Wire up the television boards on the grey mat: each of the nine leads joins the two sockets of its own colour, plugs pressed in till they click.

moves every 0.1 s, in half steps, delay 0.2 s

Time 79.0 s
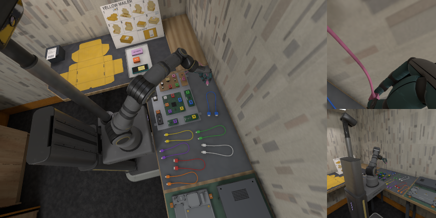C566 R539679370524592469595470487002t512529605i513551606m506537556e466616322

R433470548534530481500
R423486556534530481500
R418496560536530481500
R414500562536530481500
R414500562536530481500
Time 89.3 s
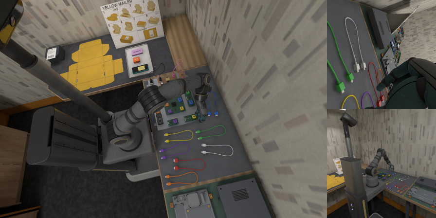C566 R524697316459587473532486406019t513518605i513561606m505537562e476621314

R484508432507512522500
hold
hold
hold
hold
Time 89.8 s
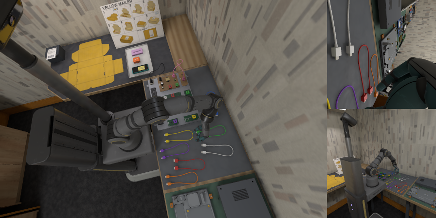C566 R520699296438577485522499403019t513518605i513561606m505537562e479621303

R500498500
hold
R502492500
R506484500
R518474502
R530466507
R542480509
R550506511
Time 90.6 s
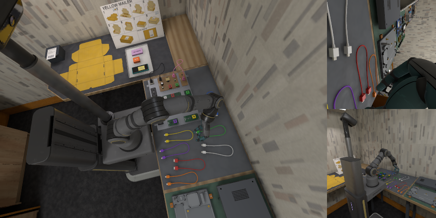C566 R521697296438577485522499403019t513518605i513561606m505537562e479621303

R548544511502500502500
R542578509
R530594507
R520592503
R510572502500500498500
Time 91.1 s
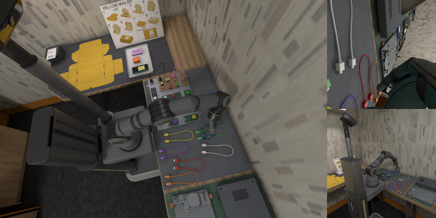C566 R529700298437576485522500403019t513518605i513561606m505537562e484630305

R504550500
hold
R500512498
hold
hold
